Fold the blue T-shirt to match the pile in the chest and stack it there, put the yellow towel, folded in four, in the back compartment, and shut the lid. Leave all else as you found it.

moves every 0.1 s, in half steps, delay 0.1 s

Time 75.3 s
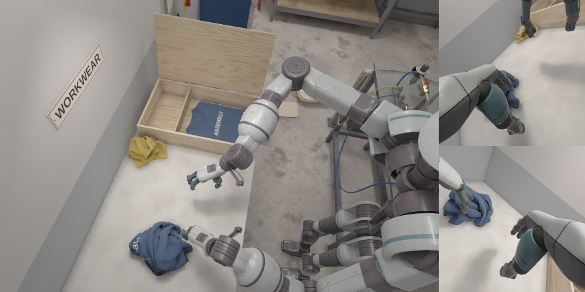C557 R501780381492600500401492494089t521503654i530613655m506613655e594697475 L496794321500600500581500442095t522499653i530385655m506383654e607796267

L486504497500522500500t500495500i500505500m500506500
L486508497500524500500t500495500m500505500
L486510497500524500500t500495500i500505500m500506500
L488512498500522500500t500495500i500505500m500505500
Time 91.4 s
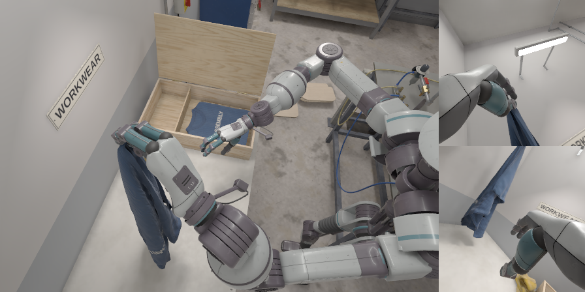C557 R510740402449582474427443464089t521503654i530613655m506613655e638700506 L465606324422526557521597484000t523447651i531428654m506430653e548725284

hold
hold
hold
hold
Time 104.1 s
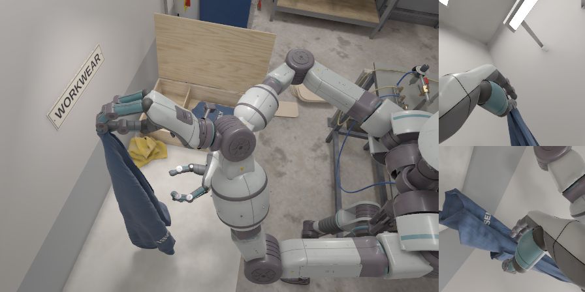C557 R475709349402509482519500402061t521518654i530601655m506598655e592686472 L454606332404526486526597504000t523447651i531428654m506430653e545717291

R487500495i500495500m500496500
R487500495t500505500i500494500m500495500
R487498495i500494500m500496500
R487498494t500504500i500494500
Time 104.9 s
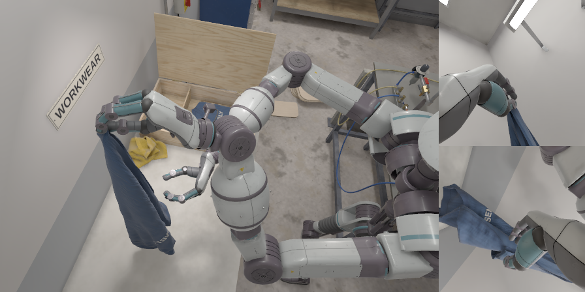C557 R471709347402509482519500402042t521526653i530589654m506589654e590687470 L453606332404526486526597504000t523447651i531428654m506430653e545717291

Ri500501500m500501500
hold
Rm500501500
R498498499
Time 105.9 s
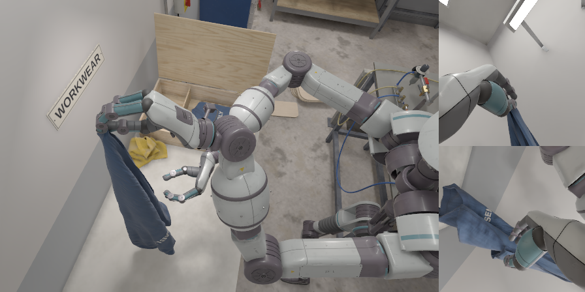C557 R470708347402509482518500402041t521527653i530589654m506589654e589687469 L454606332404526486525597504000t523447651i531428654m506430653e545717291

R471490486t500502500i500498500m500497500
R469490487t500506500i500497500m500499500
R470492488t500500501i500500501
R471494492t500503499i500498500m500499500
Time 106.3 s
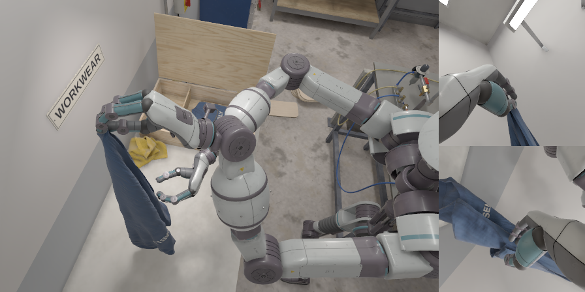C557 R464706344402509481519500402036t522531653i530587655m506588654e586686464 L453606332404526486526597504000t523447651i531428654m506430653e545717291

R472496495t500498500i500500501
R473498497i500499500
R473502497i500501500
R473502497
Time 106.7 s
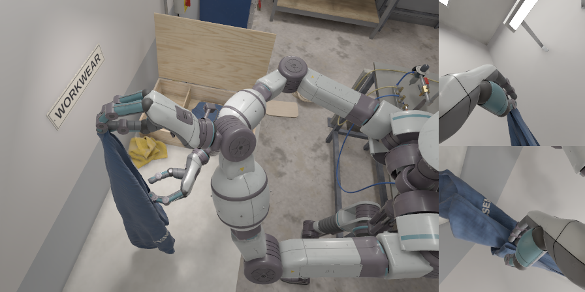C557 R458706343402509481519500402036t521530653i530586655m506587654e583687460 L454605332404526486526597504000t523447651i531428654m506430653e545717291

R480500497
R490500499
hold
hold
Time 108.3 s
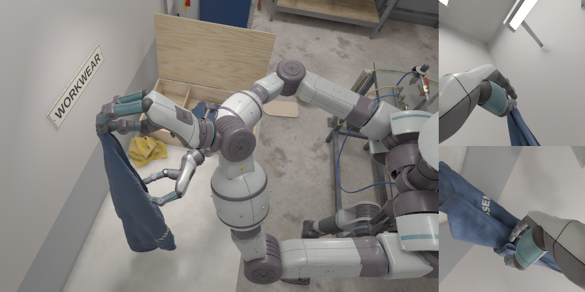C557 R455706343402509482519500402037t521530653i530587655m506587654e582688459 L453606332404526486526597504000t523447651i531428654m506430653e545717291

hold
hold
hold
hold
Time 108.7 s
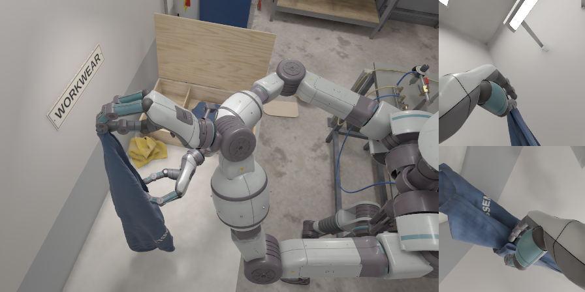C557 R455706343402509482518500402037t521530653i530587655m506587654e582688459 L454606332404526486525597504000t523447651i531428654m506430653e545717291

hold
hold
hold
hold
hold
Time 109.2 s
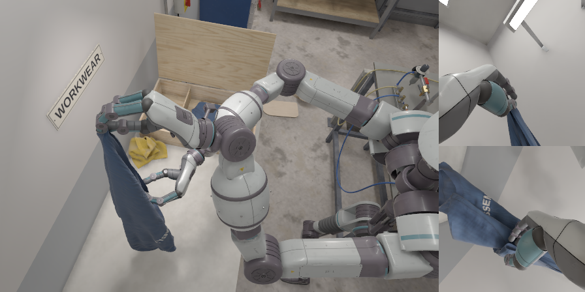C557 R455706343402509482519500402037t521530653i530587655m506587654e582688459 L454606332404526486526597504000t523447651i531428654m506430653e545717291

hold
hold
hold
hold
R496498499t500501500i500498500m500499500
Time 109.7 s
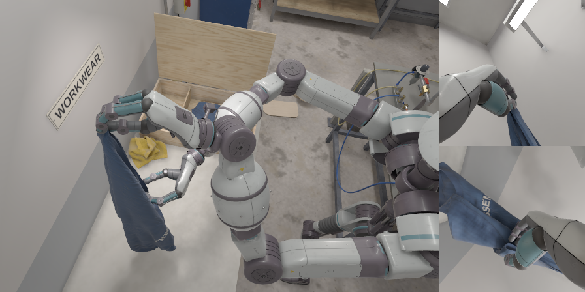C557 R455706343402509482519500402037t521530653i530587655m506587654e582688459 L453606332404526486526597504000t523447651i531428654m506430653e545717291

R492498499t500504499i500497499
R490498499499502502500t501514497i500490498m500496499
R492500499t500502500i500497500m500498500
R492502499i500501500m500500501
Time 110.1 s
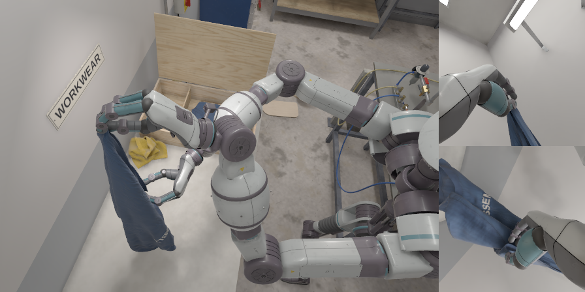C557 R453706343402508482518500402024t522538652i530581654m506584654e581689458 L454606332404526486525597504000t523447651i531428654m506430653e545717291

R491500501t501509498i500494498m500496499
R491500501t502525492i500484495m501491497
R491498501t503531489i500480494m501489496
R492498499i500486496m500491498
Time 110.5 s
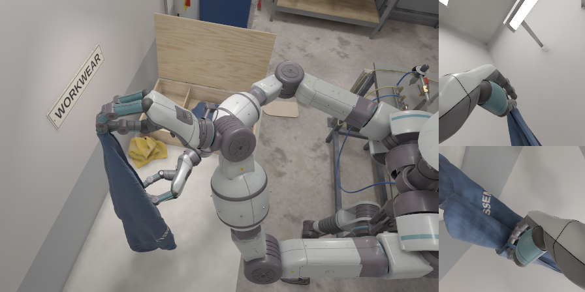C557 R451706343402508482518500402001t523552648i530571651m506576651e580690456 L454606332404526486525597504000t523447651i531428654m506430653e545717291

R492500499t502515494i499488496m500494499
Rt502512496i499488497
R498500499t501508497i499490497m500498500
Rt501503500i500493498m500500501
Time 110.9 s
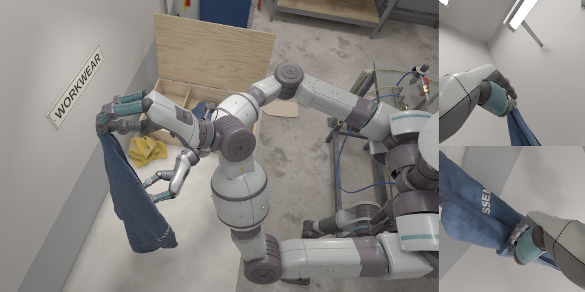C557 R450706343402508482518500402000t522553648i530572653m506572651e580690456 L453606332404526486526597504000t523447651i531428654m506430653e545717291

Rt500499501i500495499
Rt500496502i500497500m500501501
Rt500496502i500498500m500501501
Rt500497502
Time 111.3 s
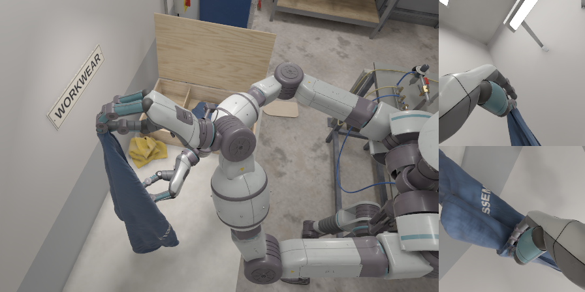C557 R450706343402508482518500402002t522550650i530570653m506573653e580690456 L454605332404526486525597504000t523447651i531428654m506430653e545717291

Rt500497501i500501500m500501501
Rt500497501i500502501
Rt500497501
Rt500497501m500501501
Rt500497501i500501500
hold
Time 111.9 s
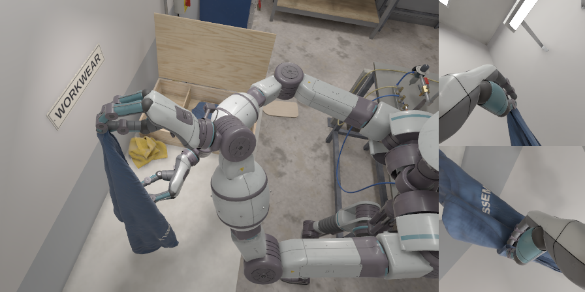C557 R450706343402508482518500402010t521544653i530573654m506574654e580690456 L454606332404526486526597504000t523447651i531428654m506430653e545717291

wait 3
Rt500501500i500499500m500499500
Rt501508498i500495499m500497499
Rt502516495i499490497m500495498
Rt502519493i499488496m500494497
Rt502517493i499488495m500494497
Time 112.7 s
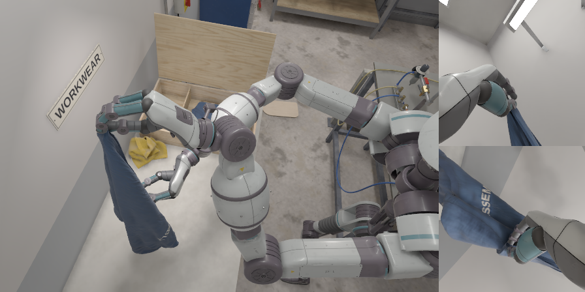C557 R450706343402508482518500402000t522551651i529569653m506570653e580690456 L454606332404526486526597504000t523447651i531428654m506430653e545717291

Rt503522490i500484493m500494497
Rt504524489i500483493m500494498
Rt504525489i500482493
R500500500
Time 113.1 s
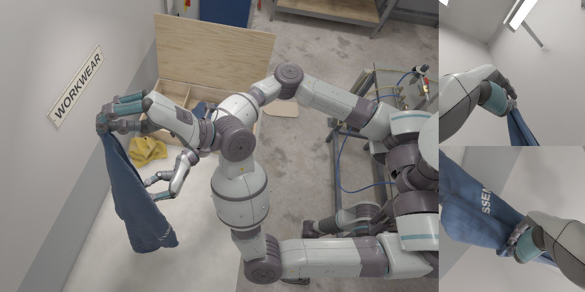C557 R450706343402508482518500402000t522552650i530568653m506566652e580690456 L454606332404526486526597504000t523447651i531428654m506430653e545717291

Rt504525489i499481492m501494498
Rt504526489i498481492
Rt504526488
Ri499480491m500493497
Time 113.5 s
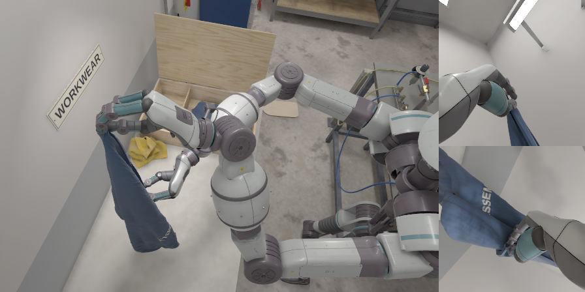C557 R450706343402508482518500402000t521553651i529568654m506566652e580690455 L453606332404526486526597504000t523447651i531428654m506430653e545717291

Rt505526488i501479491
Ri500479491
Rm501493497
Rt503526487m501493497
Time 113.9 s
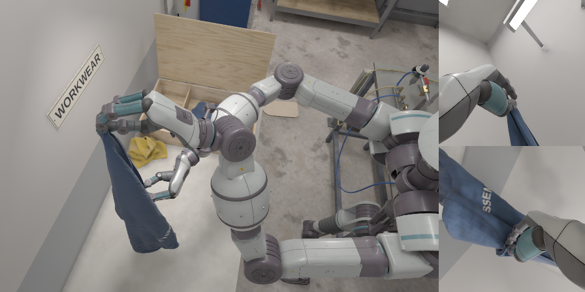C557 R450706343402508482518500402000t521554651i530567654m506565652e580690455 L454606332404526486526597504000t523447651i531428654m506430653e545717291

R499498502502500501500 L503500499
R499486516506498500500i500479491 L511504498499502497500
R497470533511496499500 L523508495499504496500
R498460542513496500500 L532508494499506496500
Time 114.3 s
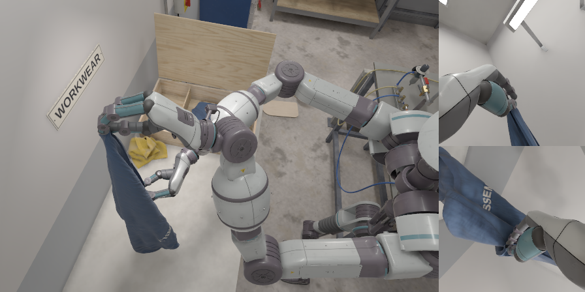C557 R449704345402509482518503402000t523554651i533567654m506566652e580688456 L455607332405527487527596504000t523447651i531428654m506430653e545718291

R499464540513496498500t502526488m500493497 L532510494500506494500
R497466539513496498500 L530510492500506494500
R495464539513496498500 L529508491500506494500
R494466540513496498500t502526487m501492496 L526510492500506494500
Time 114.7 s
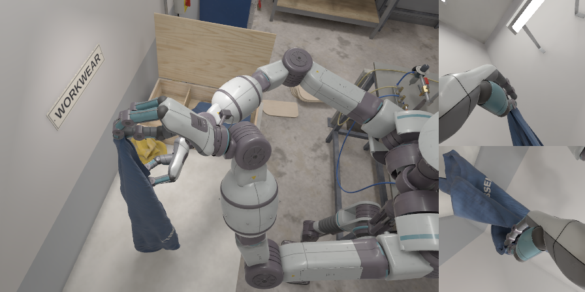C557 R449695355403511480522514403000t523555651i537566654m506565653e584672459 L462609330405531492531595502000t523447651i531428654m506430653e546721288

R495464539513496498500 L527510495500506494500
R497462539513496498500 L529510495500504494500
R497462539513496500500 L530508493500504494500
R497464539513496500500 L530508493500506494500
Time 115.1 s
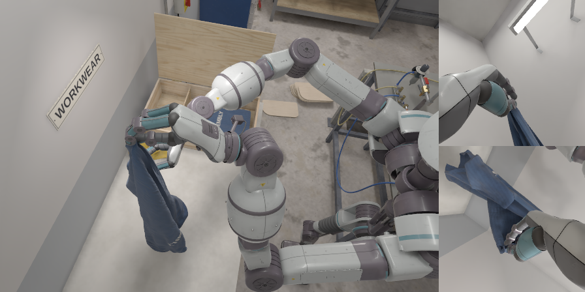C557 R448687363403513478525523406000t523555651i537566654m507565653e587662460 L468611329406535495535594501000t523447651i531428654m506430653e547722286

R497466539513496498500 L528510493501506492500
R494464540513496498500e513468500 L528510493501506492500
R495464539513496498500e511472499 L528508493500506494500
R495464539513496500500 L528510493500506494500
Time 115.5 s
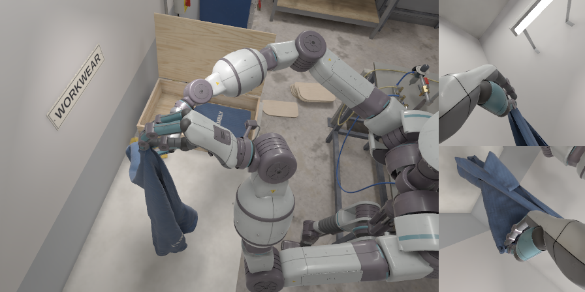C557 R447680372404516476528532409000t523555651i537566654m507565653e590656460 L474614327408539500539592499000t523447651i531428654m506430653e547723284

R496458535515496501500 L527512495500506494500
R495456532515496501500 L531512496500506494500
R495452528514498503500 L533516497498506493500e505504487
R495456526512498502500 L532518498498508493500e505506485
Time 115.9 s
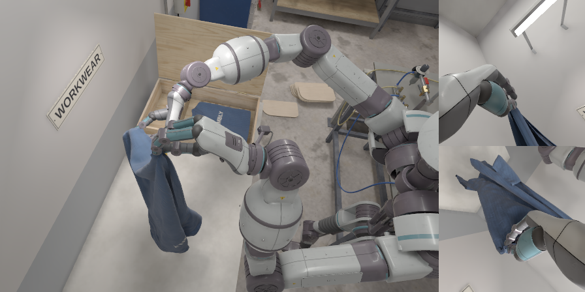C557 R447671379405517475530541414000t523555651i537566654m507565653e591650459 L481617327410543504543590497000t523447651i531428654m506430653e548725282

R496450524511498504500 L532518498498510493500
R493452525514496503500 L532518500500510494500
R493452525514496503500 L532520500500508494500
R493448525511498504500 L532518500498508493500
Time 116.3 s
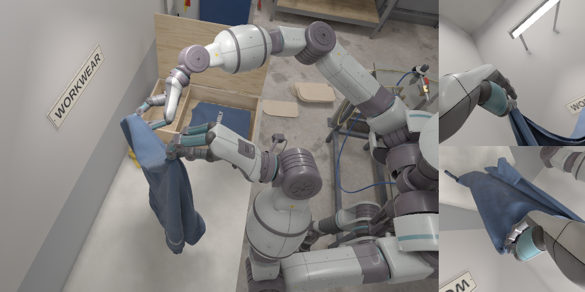C557 R446661384405517474532550419000t523555651i537566654m507565653e592644456 L488621327412547510546588494000t523447651i531428654m506430653e549727280

R493450525511498504500 L532518498498508493500
R493450525513496505500 L532518498498508493500
R494448523514496503500 L532518498500510494500
R494452523514498503500 L532518498500510494500
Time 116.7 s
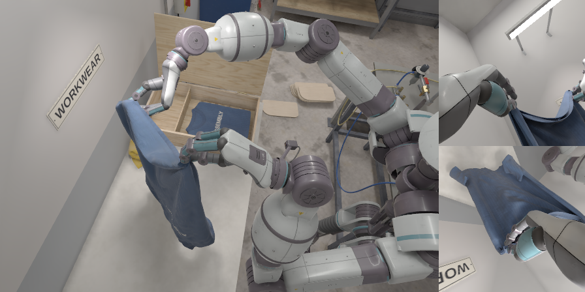C557 R444650389405517472532558425000t523555651i537566654m507565653e592640451 L495626327415551515550586490000t523447651i531428654m506430653e549730279

R494450523513498505500 L532520500499508491500
R493450525513498505500 L532518500499508491500
R493448525511498504500 L532518500498508493500
R493450525511498504500 L532518498498510493500
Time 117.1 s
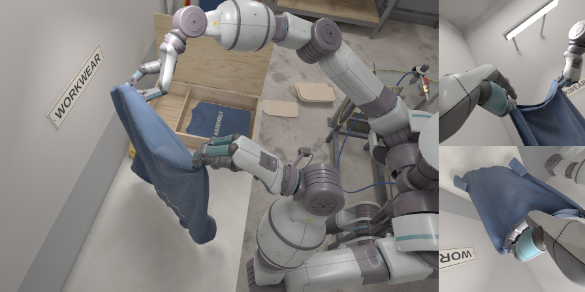C557 R443639395406517472532565431000t523555651i537566654m507565653e591637446 L502630327419555520553584486000t523447651i531428654m506430653e550731278

R495454521511498504500 L530518498500508494500
R497472514508498503500 L520510498
R499490504 L506504502499502497500
L499500502
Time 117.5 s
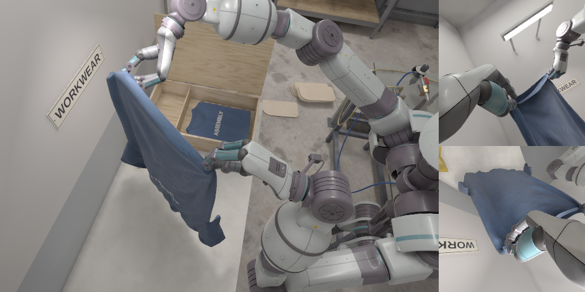C557 R443633397406517471532570436000t523555651i537565654m507565653e590635442 L506633327421557523555582484000t523447651i531428654m506430653e551733278

Lm500508497
hold
Li498522491
Lm501508496
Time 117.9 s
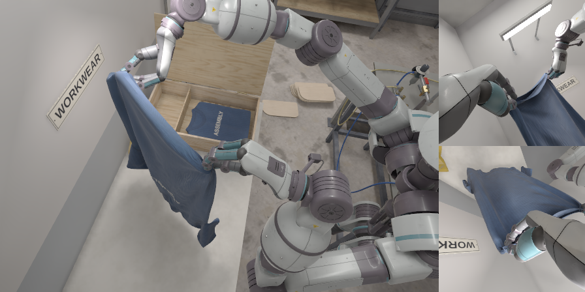C557 R442633398406517472532569436000t523555651i537565654m507565653e590635442 L506633327421557523555582483000t523447651i531428654m505430653e550732278

L501498498
L501498498i497522491
Lt503474488m501507497
hold
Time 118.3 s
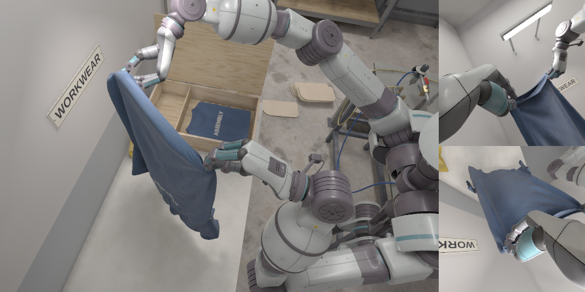C557 R442633398406517472532569436000t523555651i537565654m507565653e590635442 L506633327421557523555582483000t521447651i529429654m506431653e550732278

Lt504473488
Li500522490m500508496
Li500523490
hold
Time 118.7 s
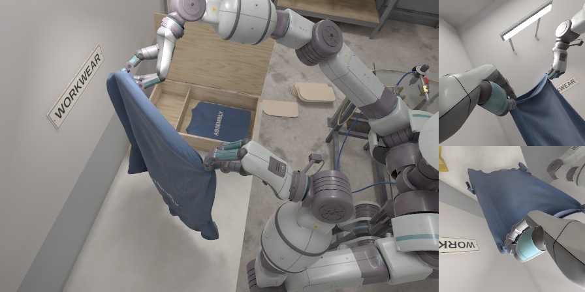C557 R443633398406517472532569436000t523555651i537565654m507565653e590635442 L506632327421557523555582483000t521446651i529429655m505431653e550732278

Lt505473487
hold
hold
hold
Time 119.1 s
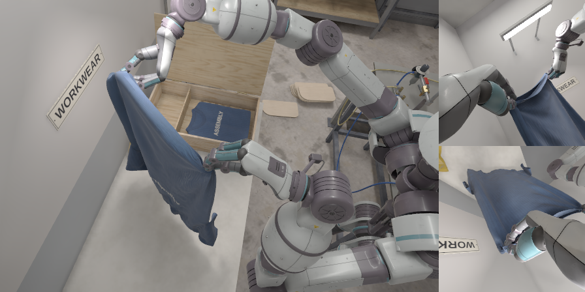C557 R442633398406517472532569436000t523555651i537565654m507565653e590635442 L506633327421557523555582483000t521446651i529429655m505432653e550732278

hold
hold
hold
hold
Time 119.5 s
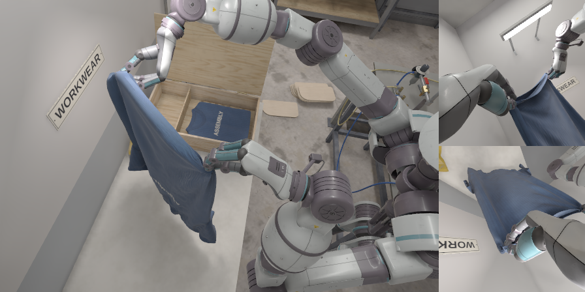C557 R443633398406517472532569436000t523555651i537565654m507565653e590635442 L506632327421557523555582483000t521446651i529429654m505432653e550732278

hold
hold
hold
hold
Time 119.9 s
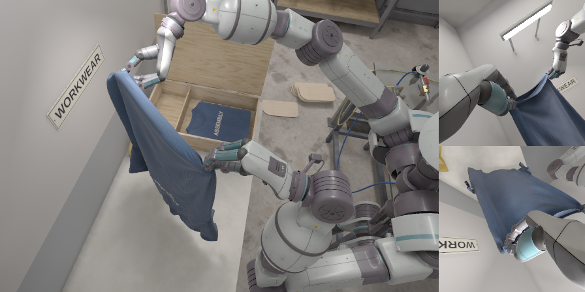C557 R442633398406517472532569436000t523555651i537565654m507565653e590635442 L506633327421557523555582483000t521446651i529430654m505432653e550732278

hold
hold
hold
hold
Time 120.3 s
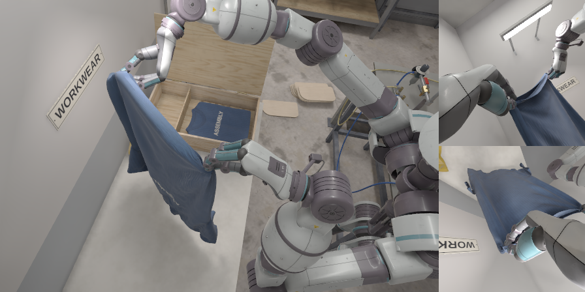C557 R442633398406517472532569436000t523555651i537565654m507565653e590635442 L506632327421557523555582483000t521446651i529430654m505432653e550732278

hold
hold
hold
hold
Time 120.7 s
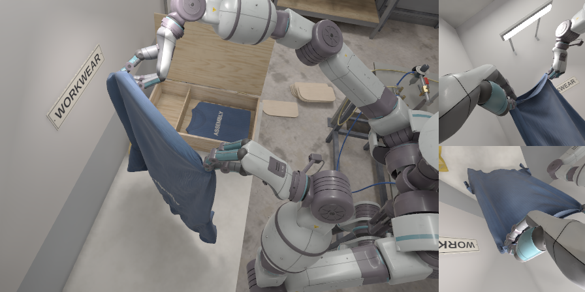C557 R442633398406517472532569436000t523555651i537565654m507565653e590635442 L506632327421557523555582483000t521446651i529430654m505432653e550732278

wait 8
R526506509502502501500 L494506492500496500500
R552512516504504501500e559470569 L489512483500492500500
R569510522505502504500e571464576 L489512482500490500500
R571510520505502504500e567476570 L494510481500490500500
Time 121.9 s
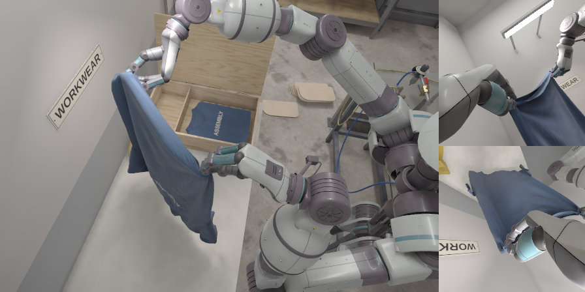C557 R449635400405517474530571436000t523555651i537565654m507566653e599630453 L504634324421558520556582485000t521446651i529430654m505432653e551734276

R569510520504502501500e564478560 L491512478500490500500
R564514518504502501500e560480553 L484516478500490500500
R560518517504502501500 L483518477500490500500
R561514515504502501500 L484516478500490500500
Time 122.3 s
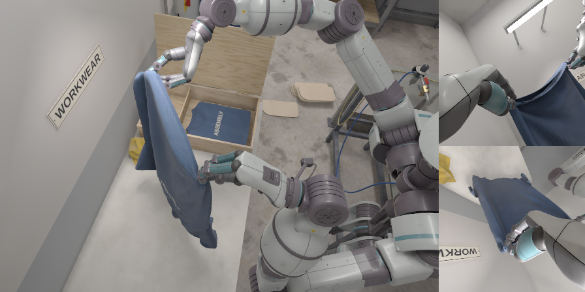C557 R463638404404515476527574438000t523555651i537565654m507566653e614626466 L501637319419557515557582490000t521446651i529430654m505432653e553737273

R562512515504502501500 L488514481500490500500
R564512512506502502500 L489510482500492500500
R562512505506502500500 L492510480500492500500
R560510498504502499500 L492512480498492499500
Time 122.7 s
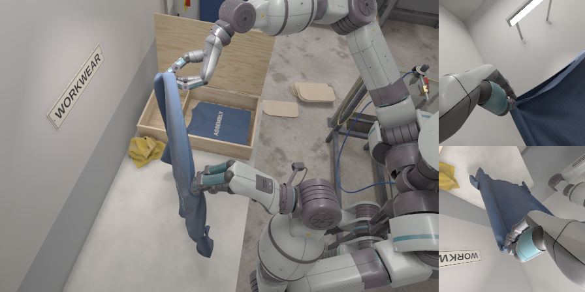C557 R475640407403514479524576440000t523555651i537565654m507566653e623624472 L499640316419558510557582493000t521446651i529430654m505432653e554739271

R558512491503502499500e541498527 L490514480499492497500
R556512490504502499500e537504528 L490512480501492498500
R555512489504502499500e531510528 L491510484501492498500
R557506488504502501500e532506524 L494508485499492497500
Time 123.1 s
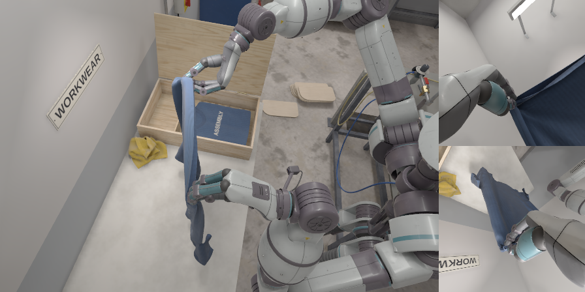C557 R489643405403514481522578442000t523555651i537565654m507566653e635623479 L496643310419559505559581497000t521446651i529430654m505432653e555741268

R556510490e531510526 L495510483499492497500
R559512489503502499500e529512525 L493512483499492497500
R558510486504502499500e529516527 L493510483501492498500
R555512487504502499500e527518526 L491514482499492496500
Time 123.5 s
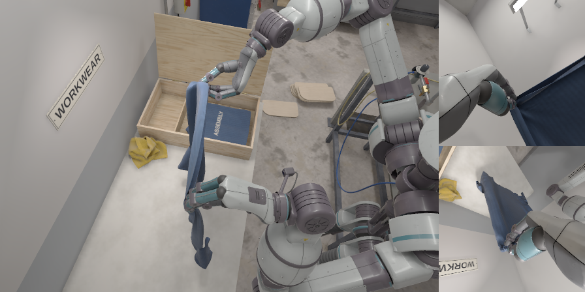C557 R501645403402514484521580443000t523555650i537565654m507566653e642625484 L495645307420560500560580500000t521446651i529430654m505432653e556741267

R555512489504502499500e522526529 L489512482499492497500
R552508491e524518523 L491508482499494497500
R534504495502500501500e515508512 L497504490
R514500496 L501500496500498500500
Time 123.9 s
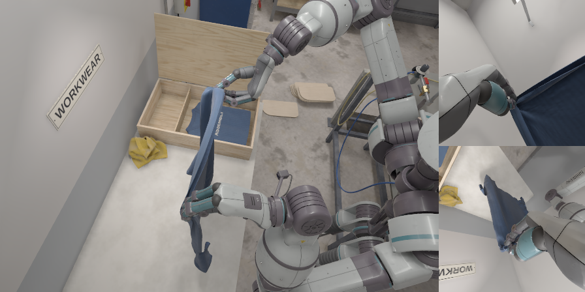C557 R512648400402514485520581445000t523555650i537565654m507566653e646628489 L493648303421562497562579502000t521446651i529430654m505432653e556742265

hold
hold
hold
hold
